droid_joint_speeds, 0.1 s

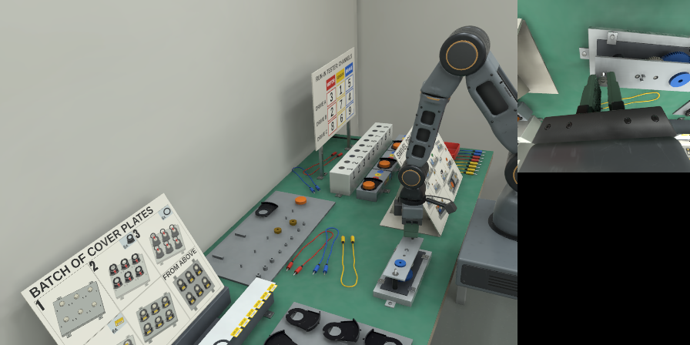R joints -1 26 143 -2 11 -12, 331 4 98, 0 -1 -100, -26 97 -1, 14. Torso joints 580. Base. Camera 63 1154 878, 50 -75 -44, -86 -51 -11

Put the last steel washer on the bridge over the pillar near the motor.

[0.00, 0.14, -0.02, -0.03, -0.12, 0.03, 0.92, 0.000, 0.000, 0.000, 0.00]
